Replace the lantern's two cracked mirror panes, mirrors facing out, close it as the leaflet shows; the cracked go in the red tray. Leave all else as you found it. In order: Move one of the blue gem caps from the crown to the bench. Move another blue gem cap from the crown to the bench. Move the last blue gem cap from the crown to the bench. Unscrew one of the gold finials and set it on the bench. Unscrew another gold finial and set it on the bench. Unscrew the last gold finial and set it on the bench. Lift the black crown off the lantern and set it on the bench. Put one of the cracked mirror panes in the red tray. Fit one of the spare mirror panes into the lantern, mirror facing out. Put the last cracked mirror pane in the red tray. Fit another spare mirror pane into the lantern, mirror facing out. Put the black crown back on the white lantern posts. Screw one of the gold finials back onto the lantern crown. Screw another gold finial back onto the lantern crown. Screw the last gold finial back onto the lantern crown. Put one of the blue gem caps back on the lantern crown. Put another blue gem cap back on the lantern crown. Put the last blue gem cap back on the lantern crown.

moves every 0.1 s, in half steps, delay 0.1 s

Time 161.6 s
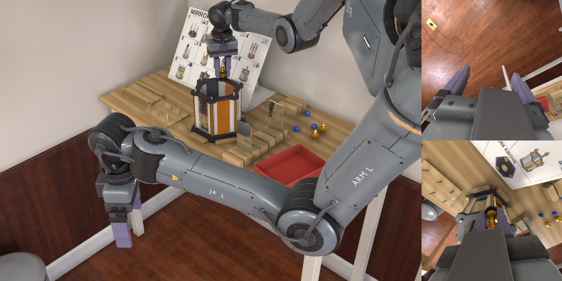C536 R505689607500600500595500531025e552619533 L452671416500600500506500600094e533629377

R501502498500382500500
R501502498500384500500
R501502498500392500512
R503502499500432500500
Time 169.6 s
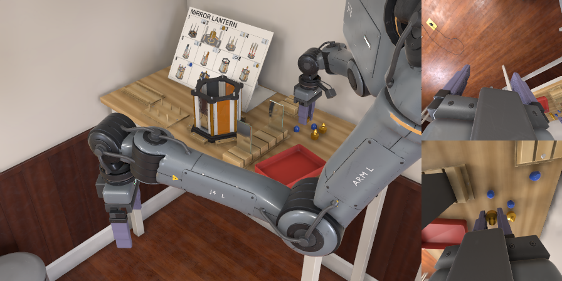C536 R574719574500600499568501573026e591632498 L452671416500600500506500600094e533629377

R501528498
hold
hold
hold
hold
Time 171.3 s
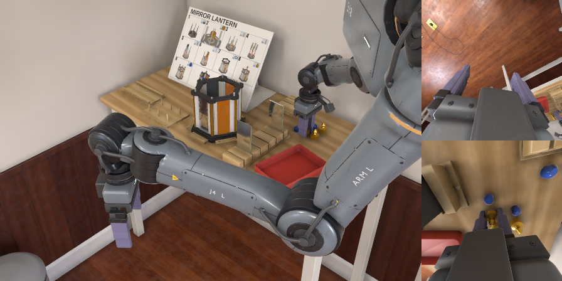C536 R574729574500600500571501571026e593631501 L452671416500600500506500600094e533629377

hold
R500496500
R500476500
R500450500500502500492
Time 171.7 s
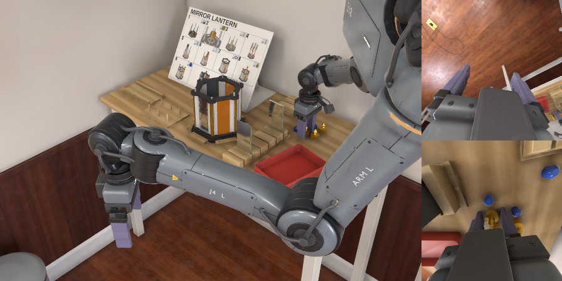C536 R574729574500600500571500571040e593631501 L452671416500600500506500600094e533629377

R493422502500514500500
R484402503500524500500
R470398506500530500500
R457404508498532499500
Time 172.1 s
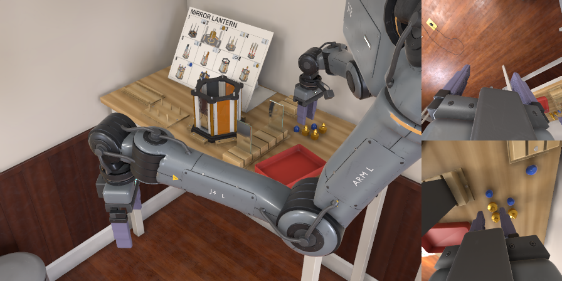C536 R573713575499600501577500564032e588633494 L452671416500600500506500600094e533629377

R438416512498534499500
R422430516498534499500
R408446518499532497500
R401460522499530497500
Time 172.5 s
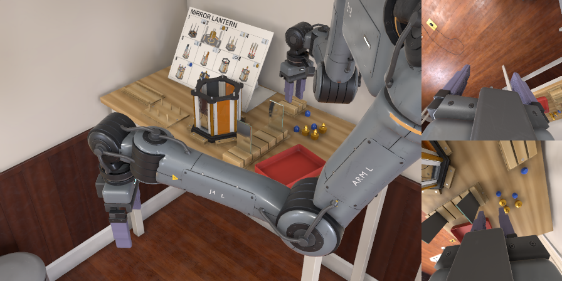C536 R560694577499600500591501542032e567635493 L452671416500600500506500600094e533629377

R396474522500528500500
R394482522500526500500
R393484521500526500500
R392484523499526502500
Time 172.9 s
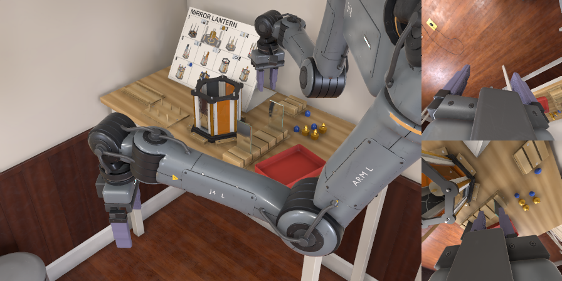C536 R537688582501600500598499522032e562634499 L452671416500600500506500600094e533629377

R394484523501526503500
R394484522502524501500
R394484522500524500500
R392484523499526502500
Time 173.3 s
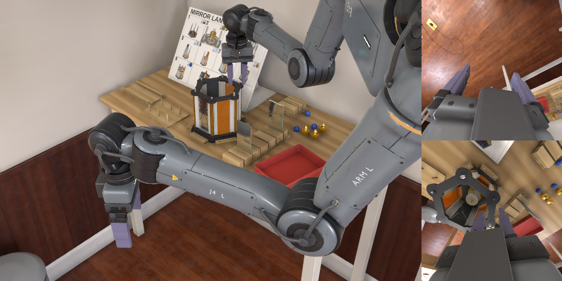C536 R514684586501600500600499502032e556631509 L452671416500600500506500600094e533629377

R394484523501526503500
R400488519502524501500
R427508514500522500500
R456526510499518502500
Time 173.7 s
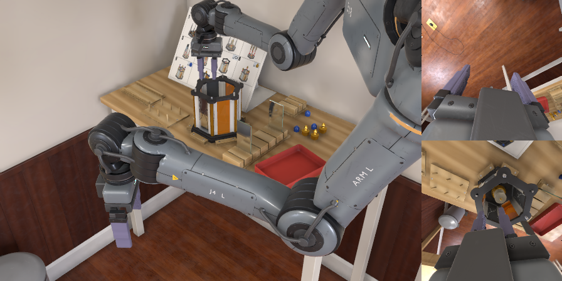C536 R490681591501600500598499482032e546624521 L452671416500600500506500600094e533629377

R484522503501510503500
R496508501
R501502498500500500500
hold
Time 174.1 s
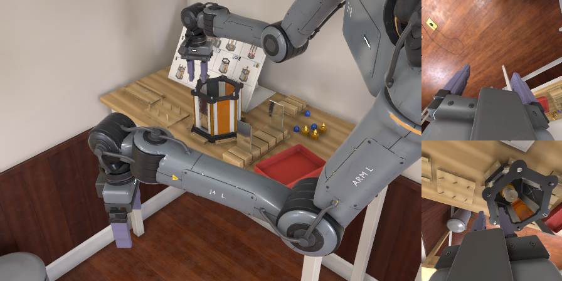C536 R484685592500600500596500473032e542621524 L452671416500600500506500600094e533629377

R500502500
R500514500
R500526500
R500530500
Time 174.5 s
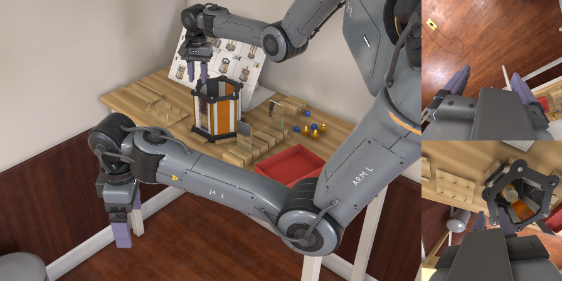C536 R485686592500600500596500473032e542621524 L452671416500600500506500600094e533629377

R502528501
R502518501
hold
hold
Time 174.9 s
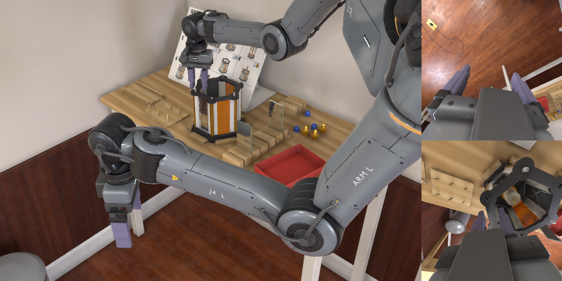C536 R485692592500600500596500474032e542620525 L452671416500600500506500600094e533629377

R500500500500500500468
R500500500
hold
hold
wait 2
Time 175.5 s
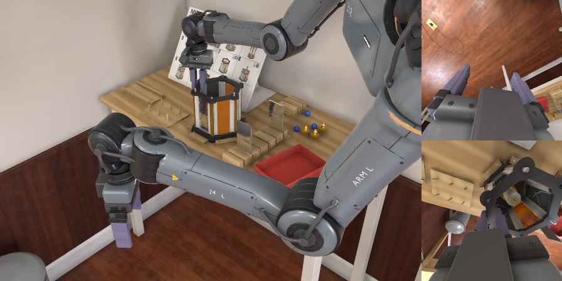C536 R485692592500600500596500474017e542620525 L452671416500600500506500600094e533629377

R500496500
R500484500
R500472500
R500462500
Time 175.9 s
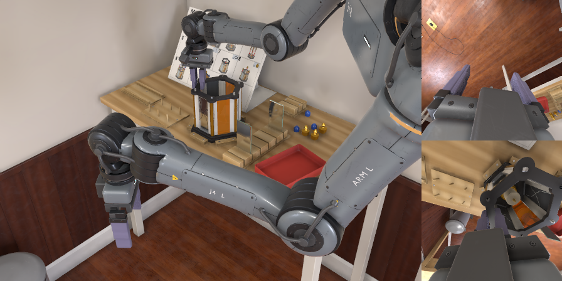C536 R485690592500600500596500474017e543621525 L452671416500600500506500600094e533629377

R504458499500502500500
R528456493500506500500
R556458486500510500500
R580482480498512499500
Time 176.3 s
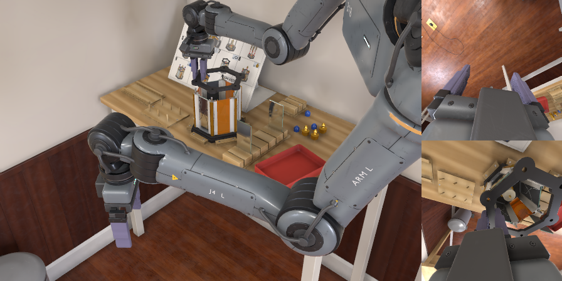C536 R487681592499600500596501471017e544623521 L452671416500600500506500600094e533629377

R593506478499510497500
R600518476501510498500
R602520475500510500500
R600518476498510499500e535520451
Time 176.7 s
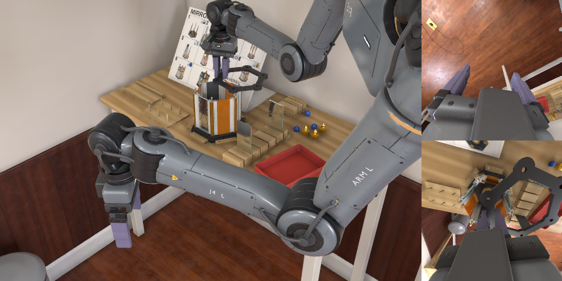C536 R507680587500600500593501464017e554630510 L452671416500600500506500600094e533629377

R597516478499510497500e530516453
R599516478501510498500
R600518476500510500500
R598518476498510499500
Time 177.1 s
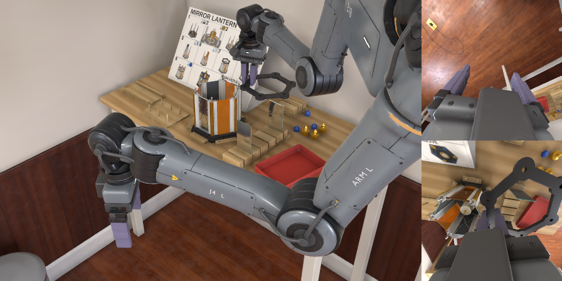C536 R529684582500600500590501457017e562634499 L452671416500600500506500600094e533629377

R598518476499510497500
R600518476501510498500
R600516476500510500500
R597516478500510500500
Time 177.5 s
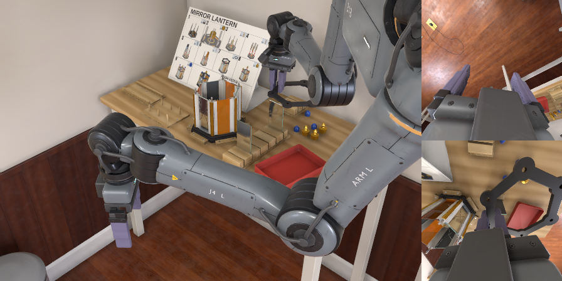C536 R551688577500600500586500450017e566636489 L452671416500600500506500600094e533629377

R595518477501510498500
R597520478501510498500
R597526478498510499500
R590538479498512499500
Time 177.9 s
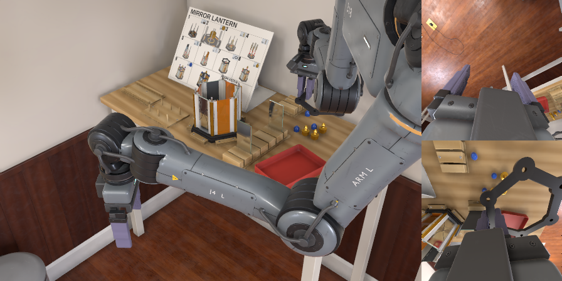C536 R573692572500600500582501443017e568636482 L452671416500600500506500600094e533629377

R583550481501512498500
R573566481501512498500
R561578484500512500500e541500504
R542588490500512500500e545498510
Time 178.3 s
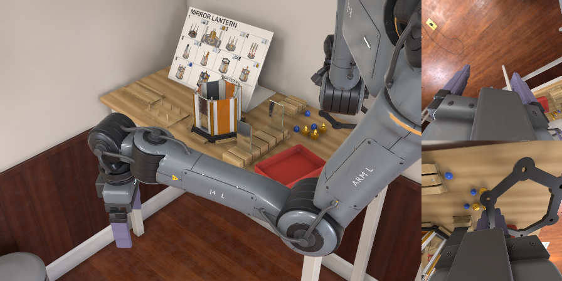C536 R592704567500600500577500436017e571636481 L452671416500600500506500600094e533629377

R530590494501512498500
R514576497501510498500
R505554498
R500528500500502500500
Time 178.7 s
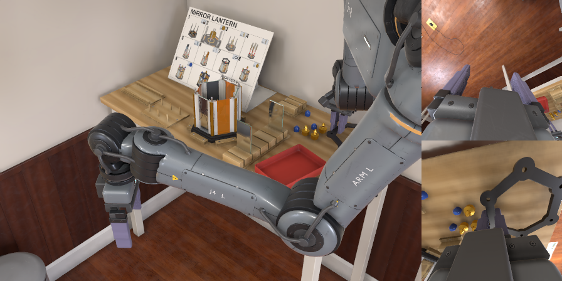C536 R599723566500600500571500430017e580635485 L452671416500600500506500600094e533629377

hold
R499500502
hold
R500500500
R500506500
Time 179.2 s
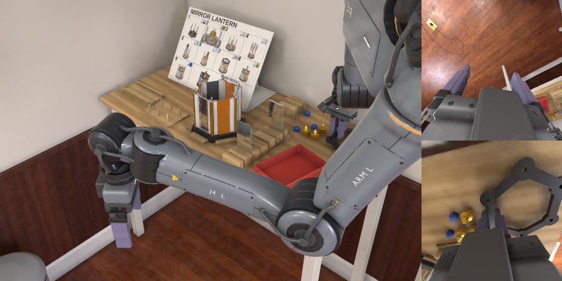C536 R599726566500600500570500429017e581635486 L452671416500600500506500600094e533629377

R498514499
R498516499
R500514500500500500515
R500508500
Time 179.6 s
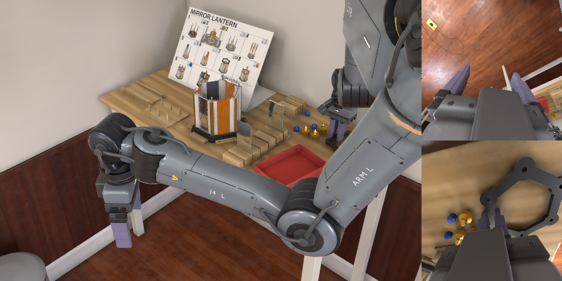C536 R599729566500600500570500429017e581635487 L452671416500600500506500600094e533629377

hold
hold
hold
hold
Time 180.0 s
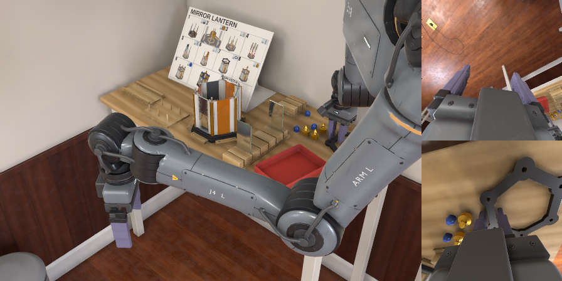C536 R599730566500600500570500429032e582635487 L452671416500600500506500600094e533629377

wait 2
R500498500 L500496500
R500486500e503484499 L500486500e500486500
R500470500e503468499 L500470500e500468500
R499456502e499460497 L500456500e500458500
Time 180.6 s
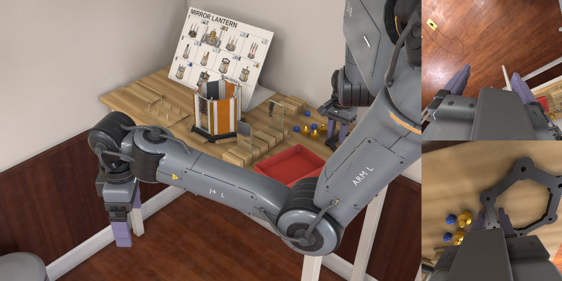C536 R599728565500600499570500429032e582634487 L452670416500600500506500600094e533628377

R500448500e496460494 L500448500e499458502
R500454500e498460495 L500454500e499460502
R500460500e501460498 L500460500e500460500
R499462502e502460501 L500464500e500460500
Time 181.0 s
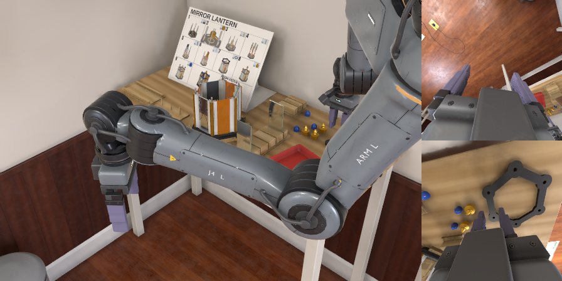C536 R599718565500600500570500429032e581625486 L452659416500600500506500600094e533619377

R500462500e500460500 L500462500e500460500
R500460500e500460500 L500460500e500460500
R500462500e500460500 L500462500e500460500
R502472501e503460503 L500472500e501460498
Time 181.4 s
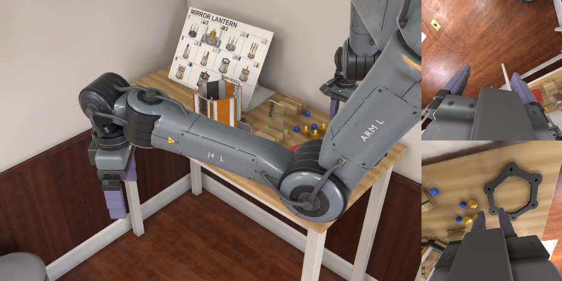C536 R599709566500600500570500429032e581616486 L452651416500600500506500600094e533610377

R500486500e503472503 L500486500e503474499
hold
hold
hold
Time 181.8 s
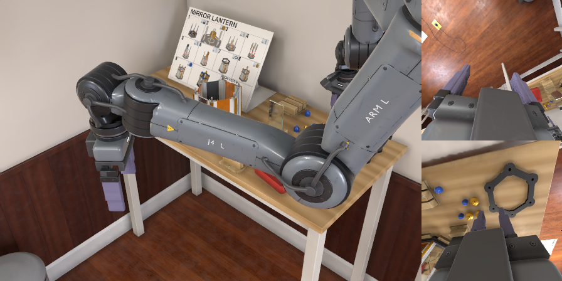C536 R599706566500600500570500429032e582610487 L452647416500600500506500600094e533604377

R500500500
hold
R493496502501496498500
R474486508501482498500e493500495
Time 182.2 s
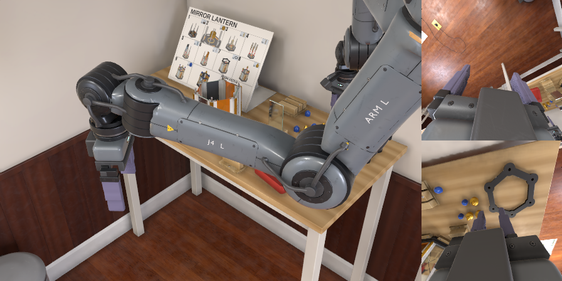C536 R599705566500600500571500429032e582610487 L452647416500600500506500600094e533604377

R445474516499462497500e484502496
R415458525499446497500e481504495
R387444525498432499500e475504493
R372436518498426499500e473502492
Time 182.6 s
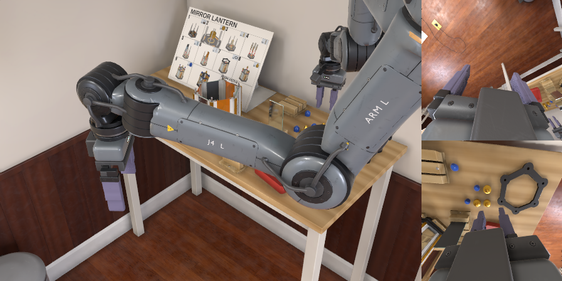C536 R584698570502600500590498456032e579611486 L452647416500600500506500600094e533605377

R369434508499428502500e474500491
R381438500499436504500e476500491
R410450495499452504500e481500495
R446468497499470502500e489500496
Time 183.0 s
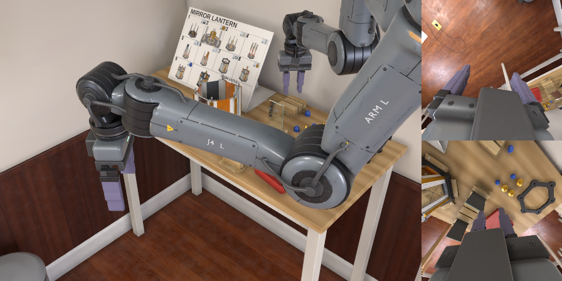C536 R557684571501600500600499506032e574611484 L452647416500600500506500600094e533604377

R477488498
hold
hold
hold
hold
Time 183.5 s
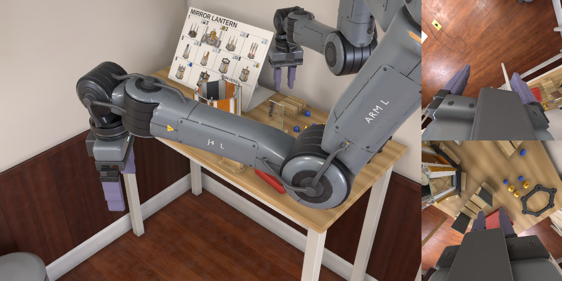C536 R552681570500600500599500515032e572611483 L452647416500600500506500600094e533604377

hold
hold
R502500501
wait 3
R483492500500492500488
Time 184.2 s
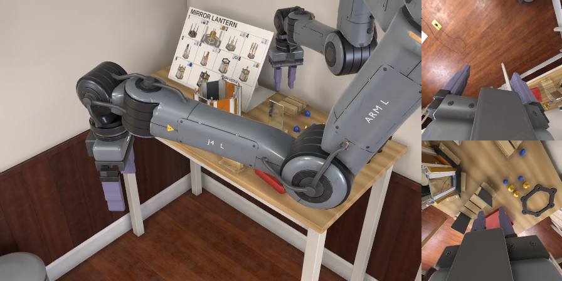C536 R552681570500600500599500515032e572611484 L452647416500600500506500600094e533604377

R463488504500486500500
R435492509500480500500
R414502509500476500500
R401506509500474500500 L500500500
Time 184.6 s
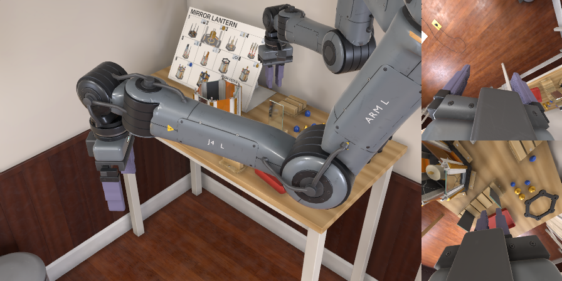C536 R542680572501600500596500527020e572611486 L452647416500600500506500600094e533604377

R401506509499474502500
R400504511499474502500
R399504510500472500500
R400506511502472501500
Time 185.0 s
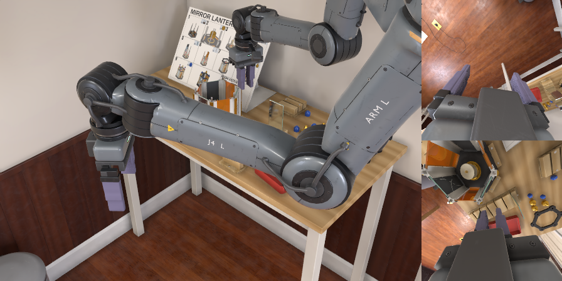C536 R520681574500600500589500546020e566610496 L452647416500600500506500600094e533604377

R400506511501474503500
R401506509499474502500
R405506510500474500500
R429510508500480500500
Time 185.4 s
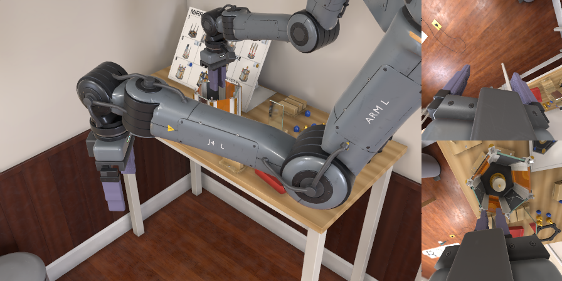C536 R498683576500600500578500563020e556607507 L452647416500600500506500600094e533604377

R456514505499484502500
R478514501
R494508500
hold
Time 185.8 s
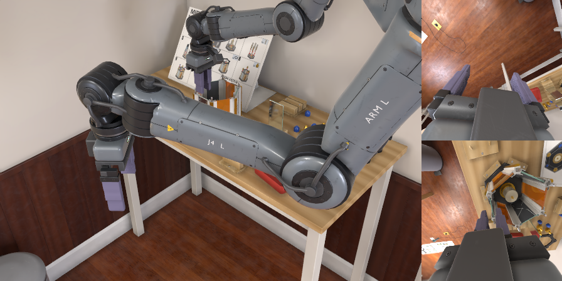C536 R489686577500600500571500570020e548603514 L452647416500600500506500600094e533604377

hold
hold
R500514500
R500530500
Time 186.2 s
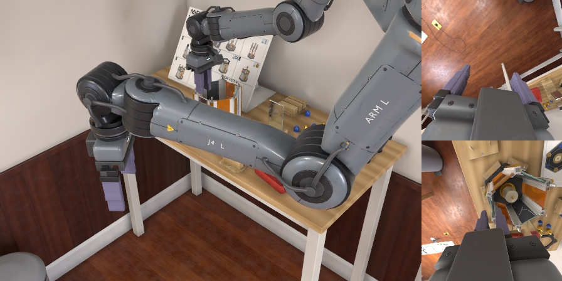C536 R489686577500600500571500570020e548603514 L452647416500600500506500600094e533604377

R500538500
R500540500
R500538500
R499530502
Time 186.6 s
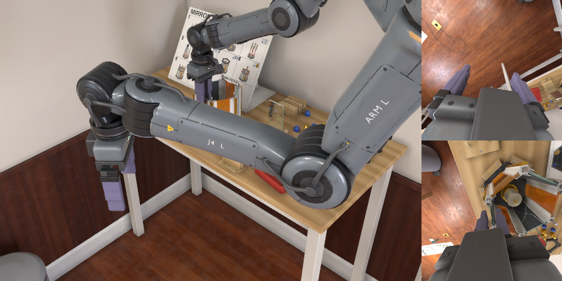C536 R489695577500600499571500570020e545601517 L452647416500600500506500600094e533604377

R499516502
R500506500
hold
R500500500501500498480
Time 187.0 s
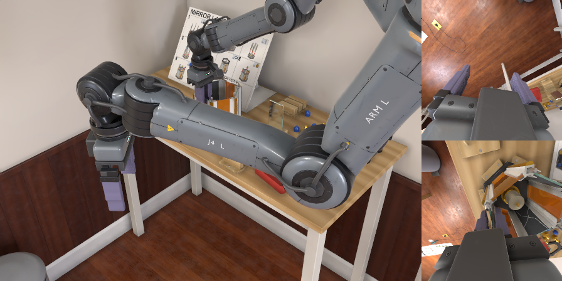C536 R489698577500600500571500570020e543599519 L452647416500600500506500600094e533604377

hold
hold
hold
hold
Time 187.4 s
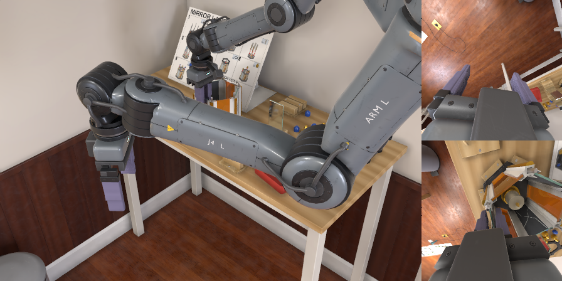C536 R489698577500600500571500570019e543599520 L452647416500600500506500600094e533604377

hold
R500496500
R500476500
R500452500
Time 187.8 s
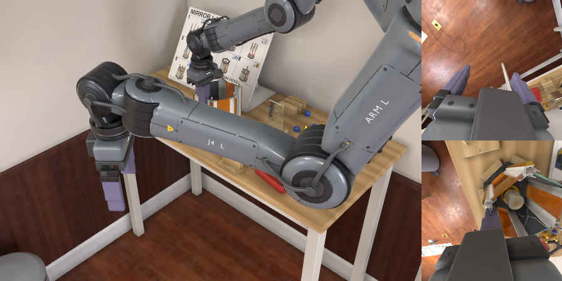C536 R489697577501600500571500570002e543599519 L452647416500600500506500600094e533604377

R500430500
R500412500
R500406500
R500408500500500500500
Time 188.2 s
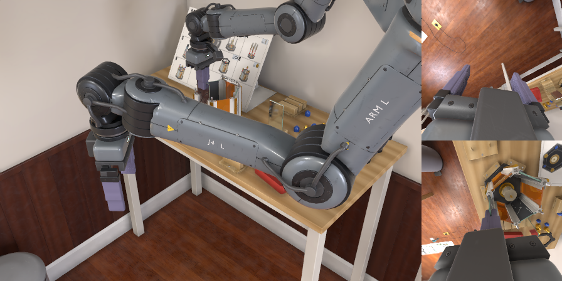C536 R489680577500600500571500570002e549603513 L452647416500600500506500600094e533604377

R500422500
R500440500
R498468499
R498490499
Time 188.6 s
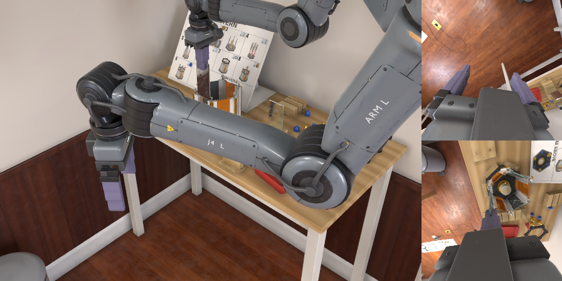C536 R489665577500600501571500570002e550605510 L452647416500600500506500600094e533604377

hold
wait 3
R497500501
hold
hold
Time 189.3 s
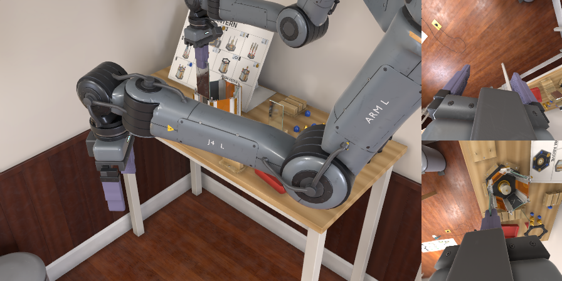C536 R489665577500600500571500570002e550605510 L452647416500600500506500600094e533604377

hold
R503476497
R512454491502502501500
R537458475508506501500
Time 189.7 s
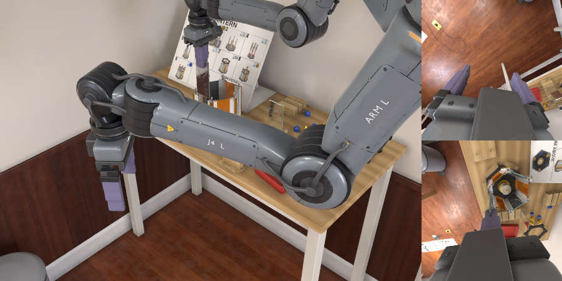C536 R489662577500600500571500570002e550605510 L452647416500600500506500600094e533604377

R564478453513508500500
R577508440515506501500
R579530439516506502500
R581538440515506499500
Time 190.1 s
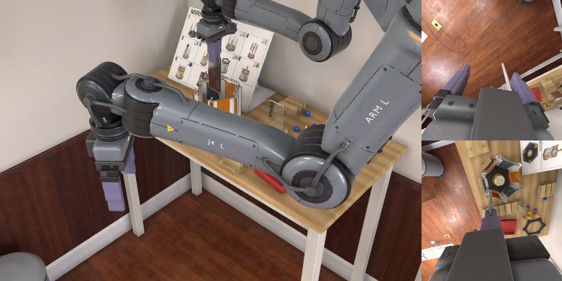C536 R500657568499600509574494567002e564610499 L452647416500600500506500600094e533604377

R584538439513506494500
R584538439509506486500
R584538439507506479500
R586538439508506477500
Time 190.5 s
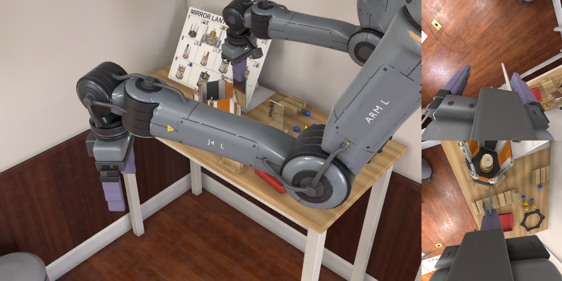C536 R519666555505598520577484562002e590609492 L452647416500600500506500600094e533604377

R586536439507506479500
R584536439506508479500
R584538439506508477500
R581544440506506477500
